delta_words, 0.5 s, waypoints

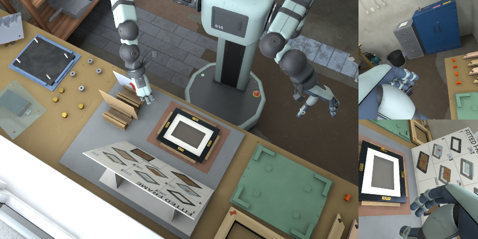R -182 1080 562, 2 100 8, 29 7 -96, 26, tips 13 20 104, 20 59 105, 5 58 105, -8 34 56. L 361 882 380, 1 91 -42, -100 0 -2, 81, tips 13 10 103, 18 -89 104, 3 -89 105, -11 -90 102. Base. Camera 1265, -5 92 39, 100 6 0

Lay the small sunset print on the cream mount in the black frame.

R left 76 down 7 away 89 tipnear 6 ccw 28 tipleft 1 open 1t500500500i500500500m500500500r500500499 L left 1 up 1 away 1 tipaway 0 B500500500
